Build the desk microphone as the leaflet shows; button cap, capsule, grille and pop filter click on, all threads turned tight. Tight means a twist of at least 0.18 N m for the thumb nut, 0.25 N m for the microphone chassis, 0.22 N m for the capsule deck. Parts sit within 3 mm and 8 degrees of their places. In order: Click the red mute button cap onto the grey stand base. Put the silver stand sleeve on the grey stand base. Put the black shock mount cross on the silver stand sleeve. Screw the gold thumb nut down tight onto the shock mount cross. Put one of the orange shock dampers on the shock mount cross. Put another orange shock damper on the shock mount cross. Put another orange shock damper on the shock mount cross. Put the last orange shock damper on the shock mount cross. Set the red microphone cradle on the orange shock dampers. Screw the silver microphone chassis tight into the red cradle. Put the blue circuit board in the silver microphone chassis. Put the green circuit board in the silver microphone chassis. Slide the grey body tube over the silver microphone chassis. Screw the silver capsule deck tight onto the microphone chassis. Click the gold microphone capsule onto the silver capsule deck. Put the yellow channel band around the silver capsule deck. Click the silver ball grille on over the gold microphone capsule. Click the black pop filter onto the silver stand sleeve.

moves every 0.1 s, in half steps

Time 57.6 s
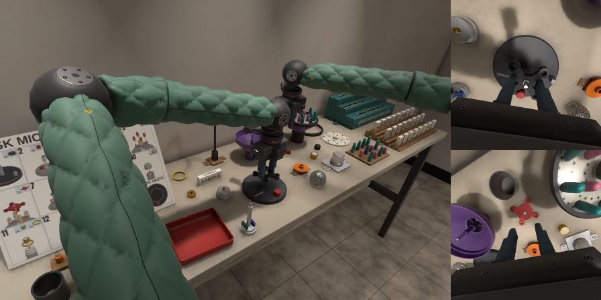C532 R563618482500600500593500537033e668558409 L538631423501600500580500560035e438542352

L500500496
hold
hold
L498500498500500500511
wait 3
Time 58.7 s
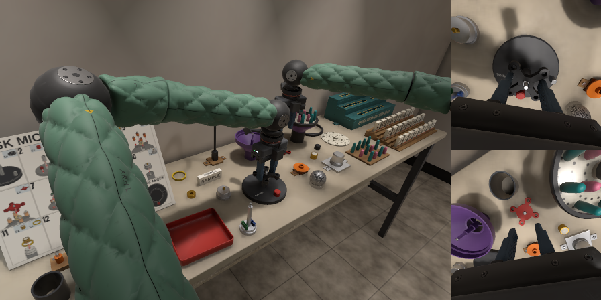C532 R563618482500600500593500537033e668558410 L538632423500600500580500560046e439542352

L496470496500498500500
L482444495500490500500
L461428490500478500500e478474473
L421436485500458500500e455470453
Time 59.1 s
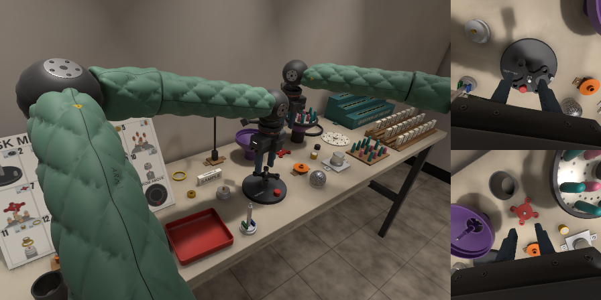C532 R563618482500600500593500537033e668558410 L534622423500600500575500567046e436537347

L389464479500438500500e436480440
L364484476500426500500e424492431
L360496474500424500500e426498428
L362514474500424500500e432508432
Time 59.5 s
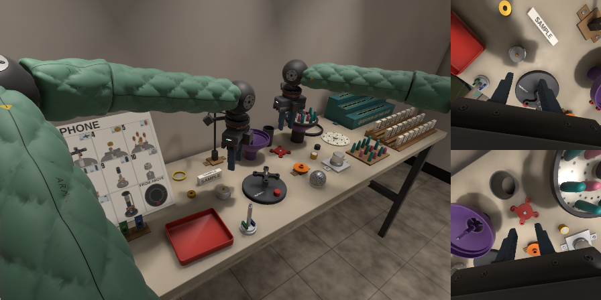C532 R563618481500600500593500537033e668558410 L507617418501600500533499594046e420532331

L366532476500426502500e438518440
L376562477498432502500e445532455
L393584480498440502500e454542471
L433580486500462500500e473542492
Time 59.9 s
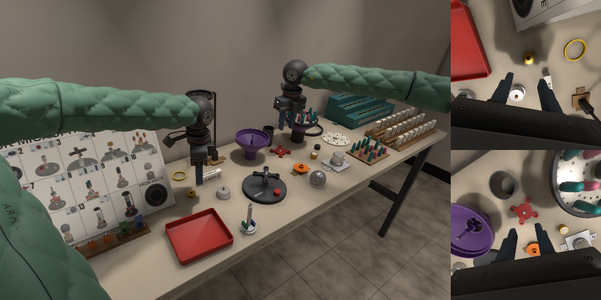C532 R563618482500600500593500537033e668558409 L481630413500600500483500599046e407536318

L471556492500484500500e491534509
L494526496e501520514
L500506498
hold
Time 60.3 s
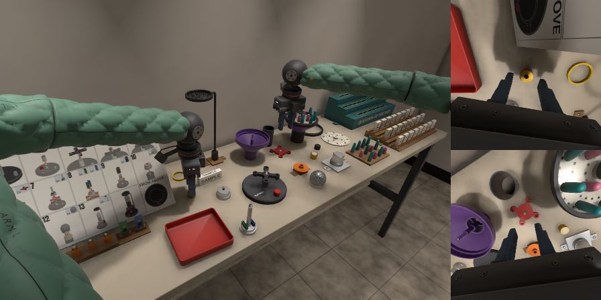C532 R563618482500600500593500537033e668558409 L477638412500600500476501597046e405540317

hold
hold
hold
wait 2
L504496498
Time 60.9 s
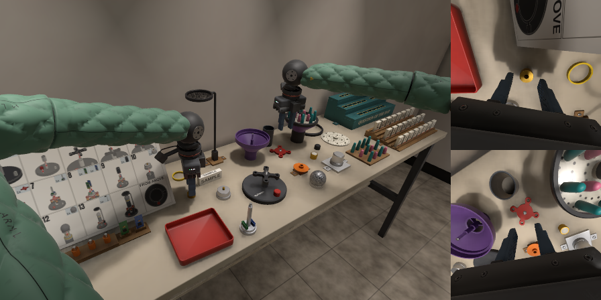C532 R563618482500600500593500537033e668558409 L478638412500600500476501597046e405540317

hold
hold
hold
L500502500
L500510500
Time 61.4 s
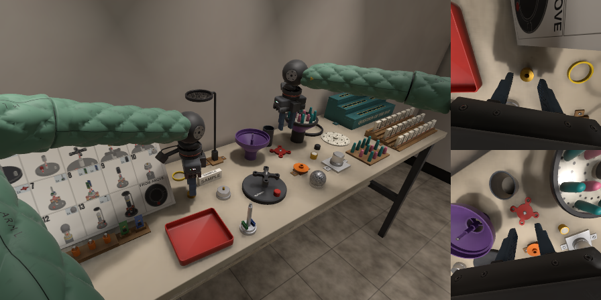C532 R563618482500600500593500537033e668558409 L478638413500600500476500597046e405540318

L500522500
L500528498
L500524498
L500514498
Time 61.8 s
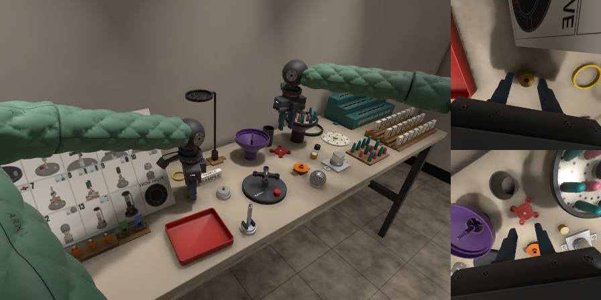C532 R563618482500600500593500537033e668558409 L478644413500600499476501597046e405542319

L500504498
hold
L500498498502500500460
L500498498502500500460
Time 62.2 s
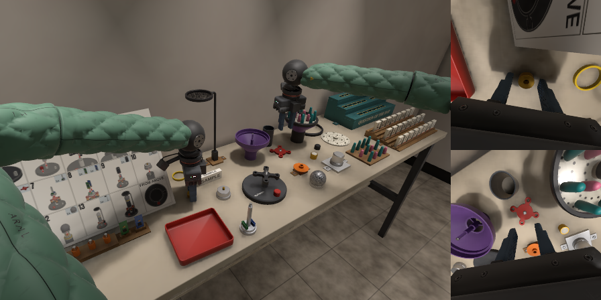C532 R563618482500600500593500537033e668558409 L478645413500600500476500597046e405543320

L500498498500500500460
hold
L500498498500500500473
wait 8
L498498498
hold
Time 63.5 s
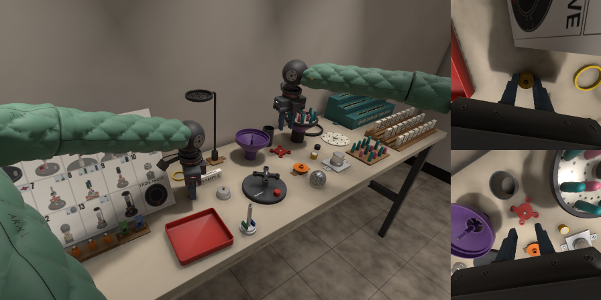C532 R563618482500600500593500537033e668558409 L478645413500600500476500597027e405543319

hold
hold
L500488496
L502472498e508492507
L506438500e510478501
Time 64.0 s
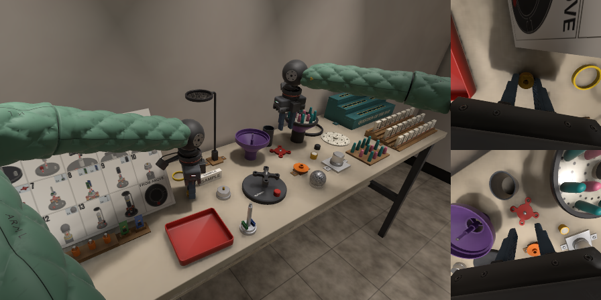C532 R563618482500600500593500537033e668558409 L478644413500600500476500597027e405542319

L518410501e516468503
L553408507500498500500e533466522
L591420515500496500500e557464551
L621450519e575472574
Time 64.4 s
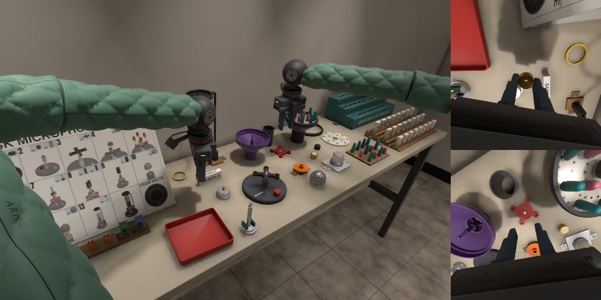C532 R563618481500600500593500537033e668558409 L488625415500600500475500597027e411532321

L636476522500496500500e585484587
L640494522500496500500e592494591
L635496520500496500500e593498586
L631496518e593502581
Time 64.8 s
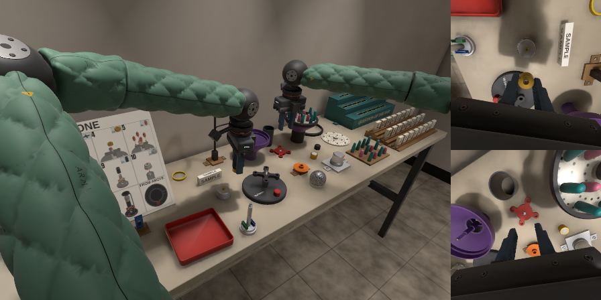C532 R563618482500600500593500537033e668558410 L517623420499600499472500596027e430527337

L625496518502496498500e591506573
L589498513e567510552
L551496507
L520496501
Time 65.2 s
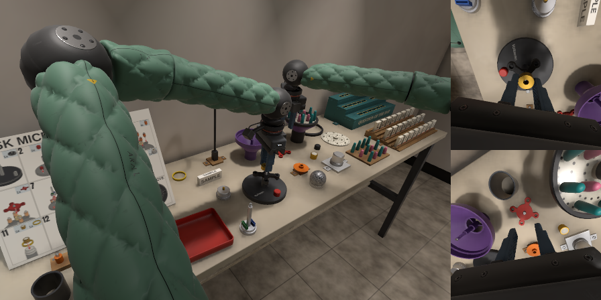C532 R563618482500600500593500537033e667558410 L537623423500600500470500595027e444526347

hold
hold
hold
L500500498
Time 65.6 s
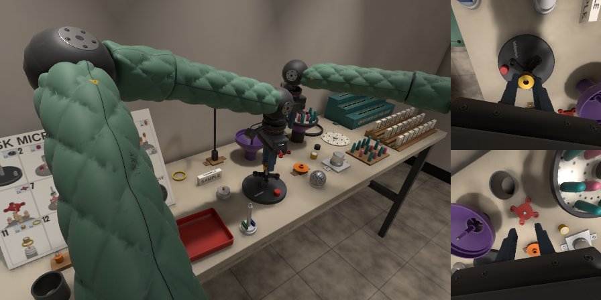C532 R563618482500600500593500537033e668558409 L538623423500600500470500595027e444526348

L500504498
L498510498
L498516496
L498516496
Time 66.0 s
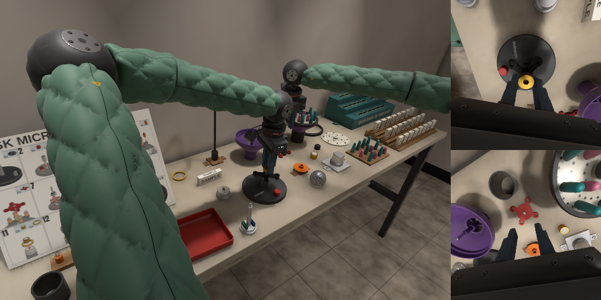C532 R563618482500600500593500537033e668558409 L538625423500600500470500595027e444528349

L500512498
L500506498
hold
hold
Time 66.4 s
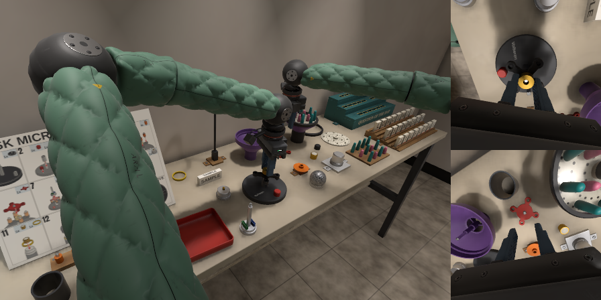C532 R563618482500600500593500537033e668558410 L538627423500600500470500595027e444529349

L500500498500522500500
L500500496500548500500e495530514
L500500496500578500500
L500502496500600500500e485550517
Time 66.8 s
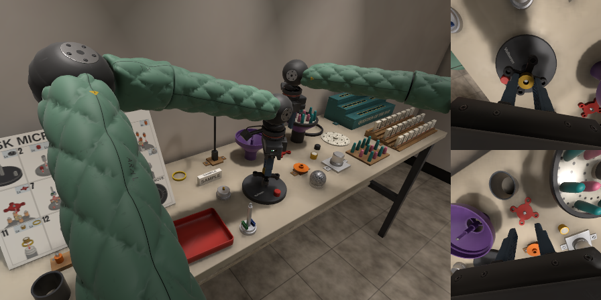C532 R563618482500600500593500537033e668557410 L538627423500600500512500599027e442532350

L500502496500610498500
L498502496500612498500e485552515
L498502496500616500500
L498502496500612500500e491550515
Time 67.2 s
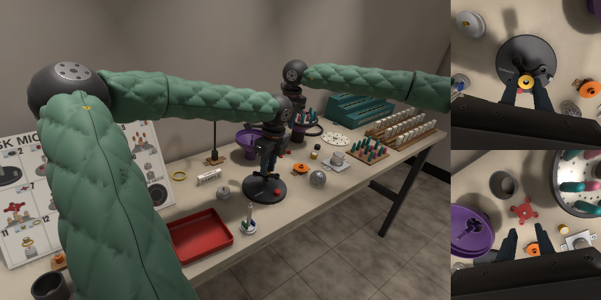C532 R563618482500600500593500537033e668557410 L538627423500600500581500559027e439540351

L498502498500614498500
L498502498498614500500e491548513
L498502498498616500500
L498502498500614500500e495542512
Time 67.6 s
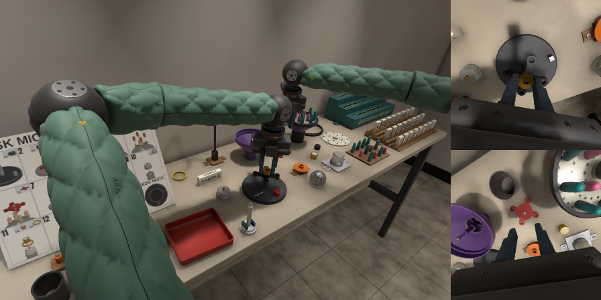C532 R563618482500600500593500537033e668558410 L538627423500600500598500481027e436548352

L498502498500616498500
L498502498500614498500e497540510
L498502500500612500500
L500502500500614500500e499536510
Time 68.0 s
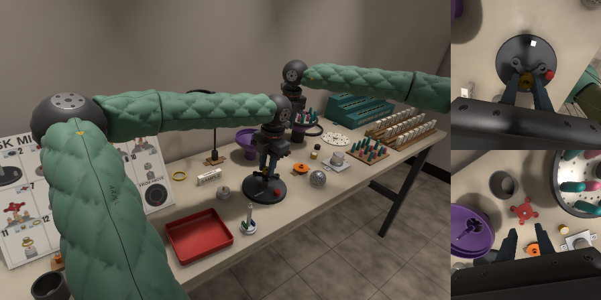C532 R563618482500600500593500537033e668558410 L537627423499600500552500415027e434553353

L500502500500614498500
L500502500500616498500e499538510
L500502500500614498500
L500502500500614500500e503532510
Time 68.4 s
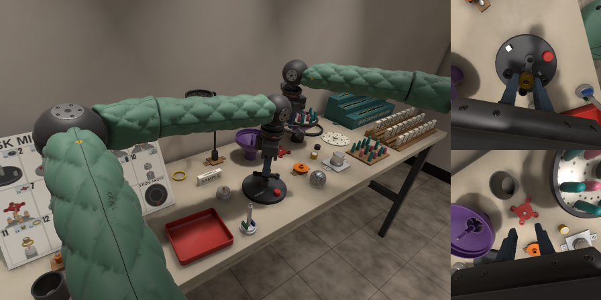C532 R563618482500600500593500537033e668558410 L537627423500600500472500404027e433559354

L502502500500614500500
L502502500500612500500e503534510
L502502498500616500500
L502502498500614500500e502528508
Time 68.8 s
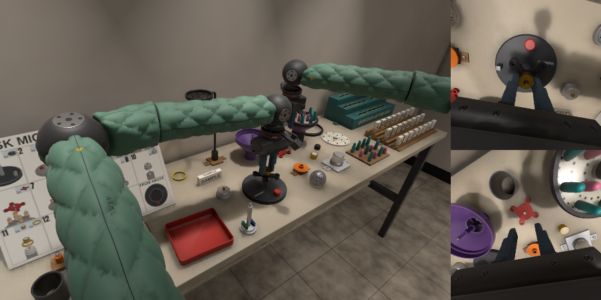C532 R563618482500600500593500537033e668558410 L538627424500600501410500455027e432563355

L502502498498612500500
L502502498498614500500e507526510
L502502498500612498500
L502502498500610498500e504526508
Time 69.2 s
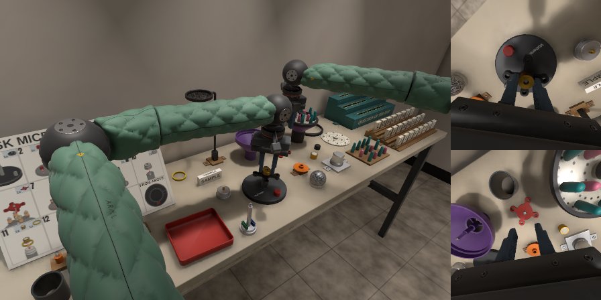C532 R563618482500600500593500537033e668558410 L538627424500600500406500535027e432567355

L502502496500590498500
L502502496500568498500
L500502498500536498500
hold
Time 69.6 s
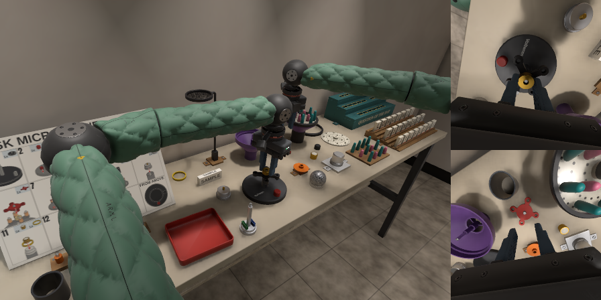C532 R563618482500600500593500537033e668558409 L538627424500600500428500570027e432569355

hold
hold
L500502498500500500513
hold
hold
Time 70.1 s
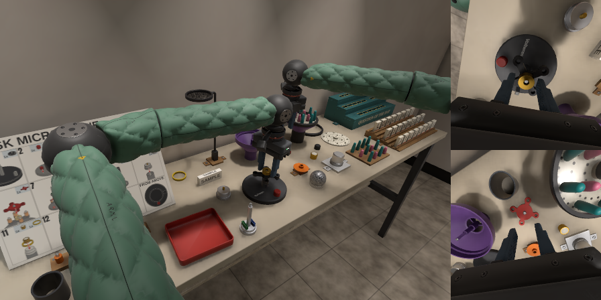C532 R563618482500600500593500537033e668558410 L538628424499600500428500570040e432569356

L500498498500500498500
L500494496500488498500
L498494496500466500500
L498496496500438500500e506496504
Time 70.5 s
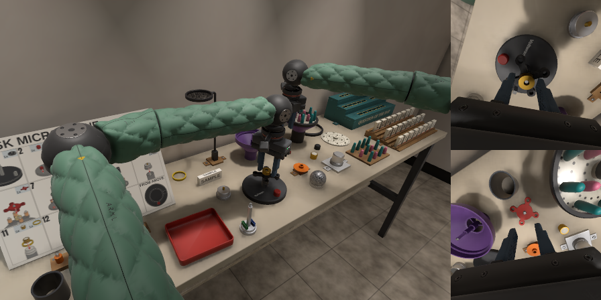C532 R563618482500600500593500537033e668558409 L538628424500600500418500557040e432569355

L500498498500412500500
L500496498502392500500e504492502
L498498498500388500500
L498496498500390500500e510492505
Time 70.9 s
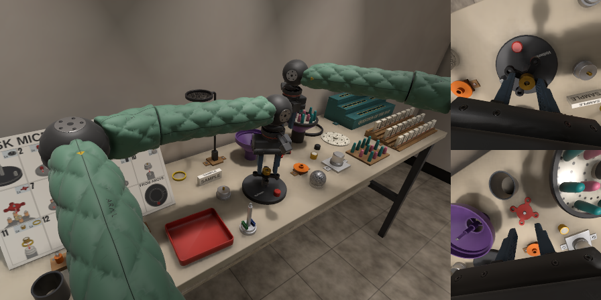C532 R563618482500600500593500537033e668558409 L538628424500600500401500483040e432566355

L498496498500390500500
L498494498500388500500e508488504
L498498496500386500500
L500496496500388502500e508490504
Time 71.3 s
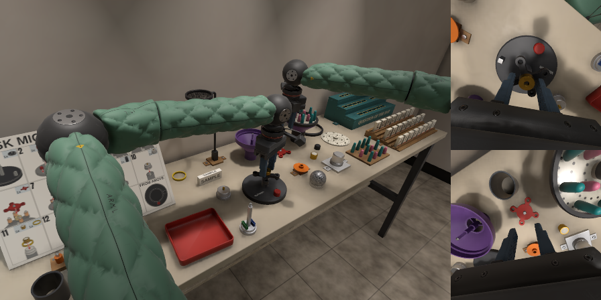C532 R563618482500600500593500537033e668557410 L538628424500600500446500416040e432562354

L500498498500388502500e510486503
L500496498500388500500
L500496498500386500500e510486503
L498496496500388500500
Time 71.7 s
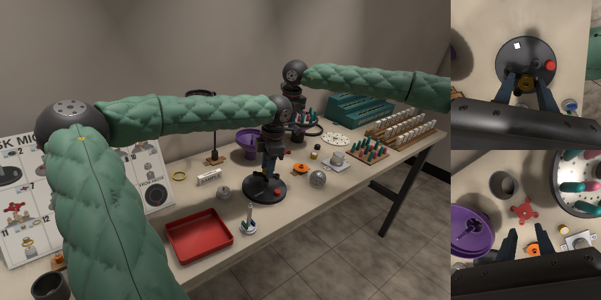C532 R563618482500600500593500537033e668558409 L538628424500600500525500403040e434557354

L498496498502388500500e512482503
L498498498500388500500
L500496498500386500500e510488503
L500496496500388500500e512484503
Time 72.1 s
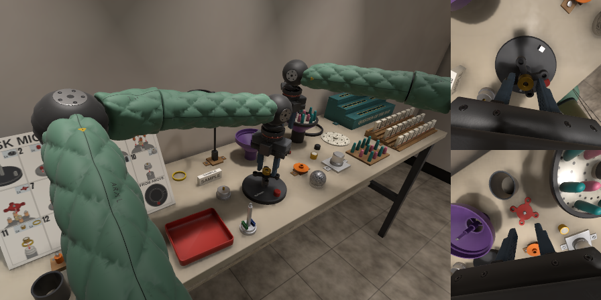C532 R563618482500600500593500537033e668558409 L538628424500600500588500452040e435552353

L498496496500388500500
L500496498500388500500e514482503
L500496498500388500500
L498496498502388500500e516476501
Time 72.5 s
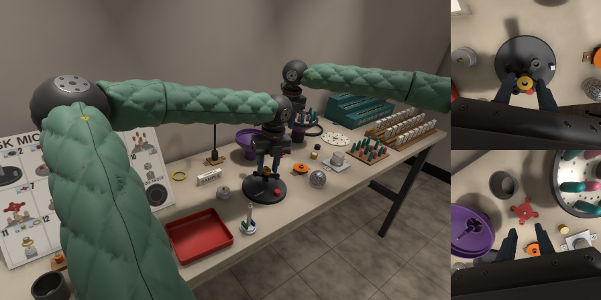C532 R563618482500600500593500537033e668558410 L538627424500600500595500532040e437545352

L498496498502388500500
L498496496500398500500
L498496498500422500500e514490505
L500498498500450500460
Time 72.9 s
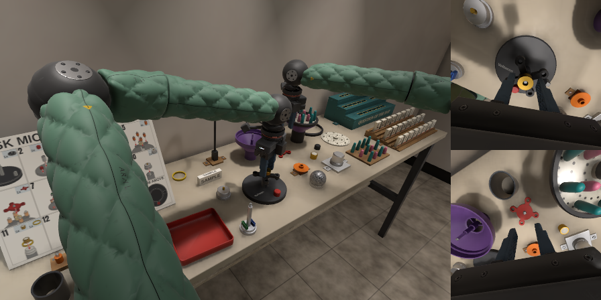C532 R563618482500600500593500537033e668558409 L538627424500600500555500583040e439539351

L500496498500478500500
hold
hold
hold
hold
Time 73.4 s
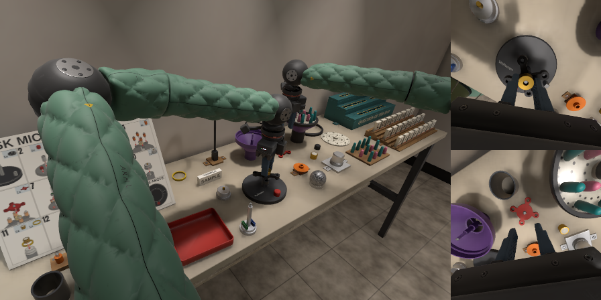C532 R563618482500600500593500537033e668558410 L538627423500600499551501586026e440538351

L500498498502512500500
L500498498502536500500
L500498498500564498500e495532510
L500498498500592498500
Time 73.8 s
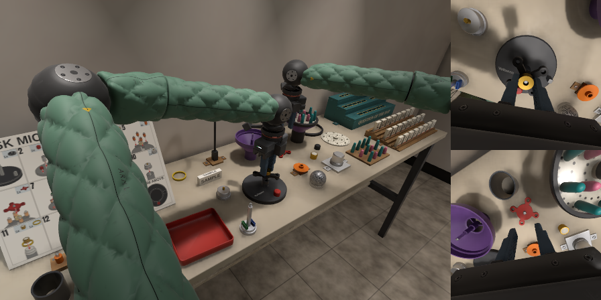C532 R563618482500600500593500537033e668558410 L538627423500600500576500564026e439541351

L500498498500608500500e493542512
L500498498500614498500
L500498498500614498500e493544512
L500498498500614498500
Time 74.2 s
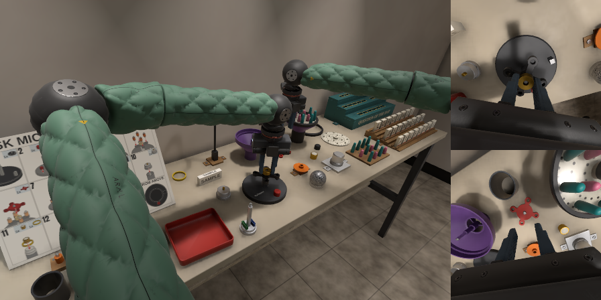C532 R563618482500600500593500537033e668558409 L538627423500600500600500499026e436547353

L500498498502618498500e497542512
L500498498500616498500
L500498498500614498500e497540510
L500498498500614498500
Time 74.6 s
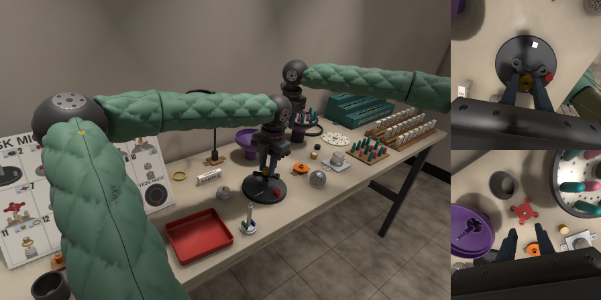C532 R563618482500600500593500537033e668558409 L538627423500600500557500418026e434553353

L500498498500616498500e499538510
L500498498500616498500
L500498498500616498500e501536510
L500498498500614498500
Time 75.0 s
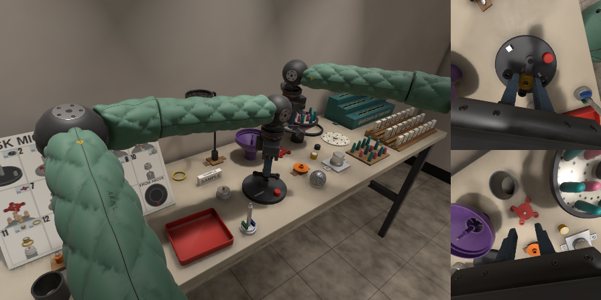C532 R563618482500600500593500537033e668558409 L538627423500600500486500401026e433559354

L500498498500614500500e503532510
L500498498500614500500
L500498498500614500500e502528508
L500498498498612498500
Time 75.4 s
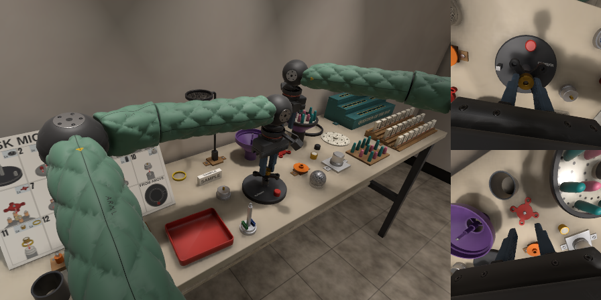C532 R563618482500600500593500537033e668558410 L538628423500600500411500453026e432563355

L500498498498616500500e502530508
L500498498500614500500e504524508
L500498498500616500500
L500498498500612500500e502526506
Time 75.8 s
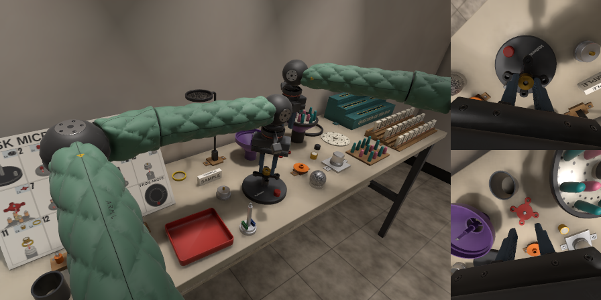C532 R563618482500600500593500537033e668558410 L538628423499600500406500535026e432567355

L500498498500602498500
L500498498500580498500e504518506
L500498498500552500500
L500498498500522500500
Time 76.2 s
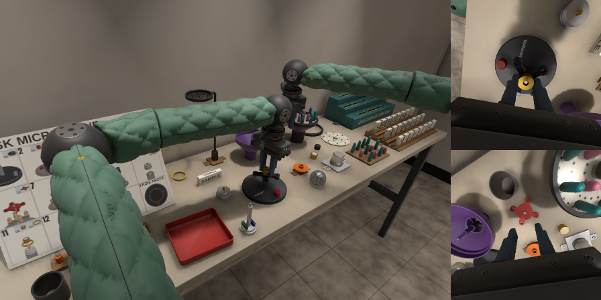C532 R563618482500600500593500537033e668558409 L538628423499600500435500576026e432569355

hold
hold
L500498498500500498514
hold
hold
